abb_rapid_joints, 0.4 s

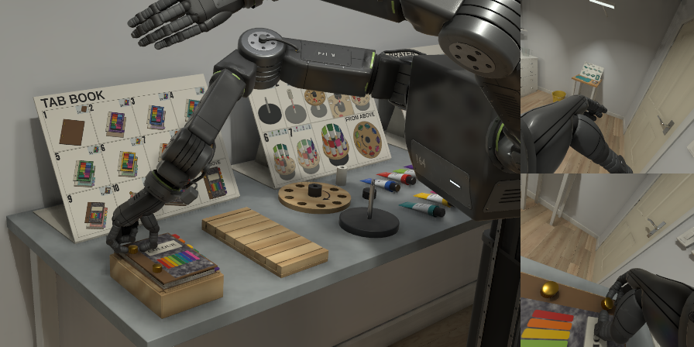R joints 100 25 -122 82 -117 49 -102, 642 -118 61, -1 -1 -100, 100 -5 -1, 10, tips 13 22 91, 15 53 91, 6 36 60, -8 34 53, -18 32 48. L joints 135 25 -105 89 -110 69 -38, 627 48 490, 66 -54 -53, -63 -77 0, 81, tips 13 10 103, 18 -89 104, 3 -90 105, -11 -90 102, -24 -88 86. Torso joints 707. Base. Camera 791 1031 643, -29 -89 -35, -95 30 4
T_ROB_R: MoveAbsJ [99.8,24.7,-122.0,82.5,-116.8,49.2,-101.7], vmax, fine, tool0;
T_ROB_R: g_MoveTo 9.8;
T_ROB_R: Set_thumb [13.4,22.5,90.9];
T_ROB_R: Set_index [15.0,53.5,91.4];
T_ROB_R: Set_middle [5.6,36.4,59.8];
T_ROB_R: Set_ring [-8.4,33.7,52.9];
T_ROB_R: Set_little [-17.7,32.5,48.0];
T_ROB_L: MoveAbsJ [134.7,24.7,-105.4,89.1,-110.5,68.7,-38.2], vmax, fine, tool0;
T_ROB_L: g_MoveTo 80.6;
T_ROB_L: Set_thumb [12.7,10.3,103.3];
T_ROB_L: Set_index [17.7,-89.0,104.3];
T_ROB_L: Set_middle [3.3,-89.5,105.3];
T_ROB_L: Set_ring [-10.5,-90.1,102.1];
T_ROB_L: Set_little [-23.6,-87.9,85.7];
Set_torso [707.2];
Set_base [0.0,0.0,0.0];

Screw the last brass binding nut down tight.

T_ROB_R: MoveAbsJ [98.9,29.5,-121.6,79.2,-97.9,31.3,-146.4], vmax, fine, tool0;
T_ROB_R: g_MoveTo 3.3;
T_ROB_R: Set_thumb [14.5,27.3,90.2];
T_ROB_R: Set_index [15.0,49.9,91.3];
T_ROB_R: Set_middle [5.6,36.4,62.8];
T_ROB_R: Set_ring [-8.4,33.7,55.9];
T_ROB_R: Set_little [-17.7,32.5,50.0];
